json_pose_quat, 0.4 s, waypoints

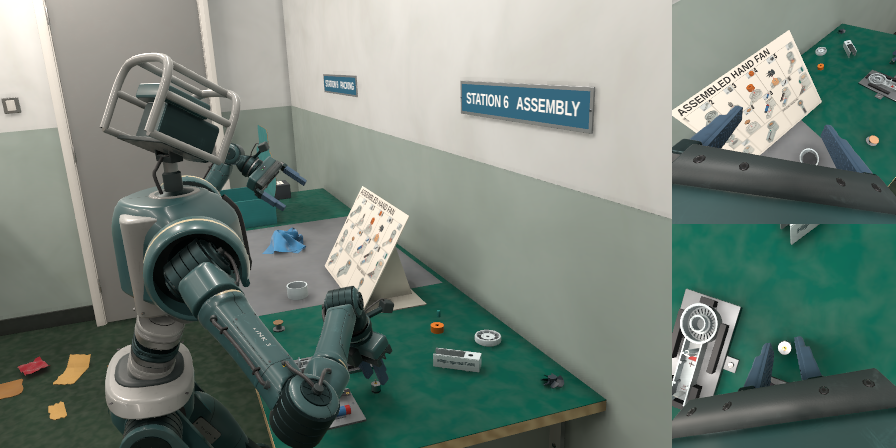R 380 -167 40, 33 20 -92, 52 -86 0, 30. L 350 421 315, 71 -40 -58, -68 -61 -41, 110. Base. Camera 39 -1219 694, 25 93 -28, 96 -28 -7
{"right": {"position": [0.380, -0.167, 0.040], "rotation": [0.054, -0.945, -0.262, -0.190], "gripper": 0.030}, "left": {"position": [0.350, 0.421, 0.315], "rotation": [0.001, -0.771, 0.440, -0.461], "gripper": 0.110}, "base": [0.000, 0.000, 0.000]}

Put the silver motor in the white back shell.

{"right": {"position": [0.380, -0.166, 0.027]}}
